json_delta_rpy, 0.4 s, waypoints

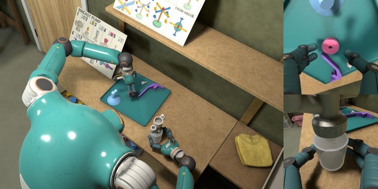R 362 -107 44, 28 91 -31, 96 -29 0, 55, tips 0 -36 145, 12 36 146, -12 37 147. L 490 164 65, 12 -9 -99, 63 77 0, 57, tips 0 37 145, 12 -36 146, -12 -37 146. Base. Camera -212 -392 1176, 51 35 -79, 62 -78 6

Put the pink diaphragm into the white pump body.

{"right": {"position": {"x": 0.1, "y": -0.3, "z": 0.4}, "rotation": {"roll": 0.0, "pitch": 0.0, "yaw": 0.4}, "grip": 0.32, "thumb": {"thumb_x": 0.0, "thumb_y": 26.5, "thumb_z": -7.8}, "index": {"index_x": 0.0, "index_y": -21.9, "index_z": -4.9}, "middle": {"middle_x": 0.0, "middle_y": -22.9, "middle_z": -4.9}}, "left": {"position": {"x": 1.2, "y": -1.6, "z": -20.0}, "rotation": {"roll": 0.1, "pitch": 0.3, "yaw": 1.2}, "thumb": {"thumb_x": 0.0, "thumb_y": -0.3, "thumb_z": 0.0}, "middle": {"middle_x": 0.0, "middle_y": 0.4, "middle_z": 0.0}}, "base": {"forward": -0.9, "left": 0.0, "turn_left": 0.0}}
